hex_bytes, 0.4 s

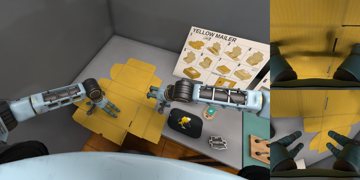R 112 581 299, -29 89 35, -86 -40 32, 64, tips 19 -40 123, 19 40 124, -19 40 124, -19 -40 124. L -188 671 277, 0 100 -1, -91 1 42, 112, tips 18 95 112, 19 -94 113, -19 -94 113, -19 95 112. Base. Head 6 59. Camera 1467, 0 86 51, 100 0 0

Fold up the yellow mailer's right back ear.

8097EB8728008008006DC8008008008008008008008008008008008007FC7FB8018037497ED0008057EE8138008008008007F37FF8007FD80F800800800800800
